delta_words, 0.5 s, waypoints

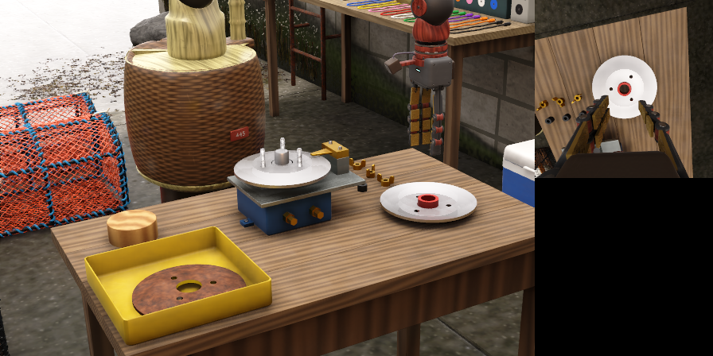R 305 573 1595, 0 100 0, 30 0 -95, 56. Base. Camera 727, -2 37 93, 100 4 0

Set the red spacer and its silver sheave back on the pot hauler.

R right 2 down 79 near 2 cw 1 B500500500
